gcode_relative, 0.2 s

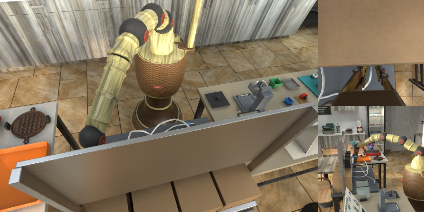R 873 -140 63, 18 6 -98, 35 -94 0, 25. Base. Camera 1097 70 876, -62 -4 -78, -10 99 4

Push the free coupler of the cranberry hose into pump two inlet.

G91 G1 X-0.3 Y-0.1 Z0.8 A0.0 B0.0 C0.0 S35.8
